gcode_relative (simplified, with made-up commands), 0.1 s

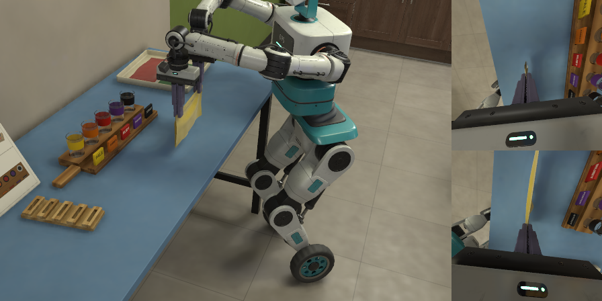R 480 65 158, 1 0 -100, 85 -53 0, 2. L 581 226 159, 0 0 -100, 84 -54 0, 2. Base. Camera 839 1641 961, -24 -80 -55, -96 26 4

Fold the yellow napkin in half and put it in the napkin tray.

T1 G91 G1 X-2.5 Y-7.5 Z1.9 A0.0 B0.1 C1.4 S0.0
T2 G91 G1 X-6.4 Y-5.3 Z2.1 A0.0 B0.2 C1.3 S0.0
